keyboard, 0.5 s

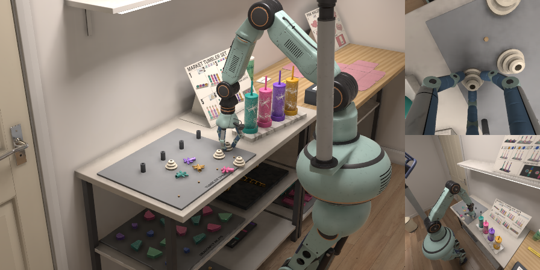R 98 1025 1996, 0 100 0, -100 0 -9, 35, tips 0 -25 147, 22 12 147, -22 13 147. Base. Camera 1057, 0 44 90, 100 0 0

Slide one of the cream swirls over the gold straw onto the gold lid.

> x16 thumb 0 3 -2 index -6 -3 -3 middle 5 -4 -3
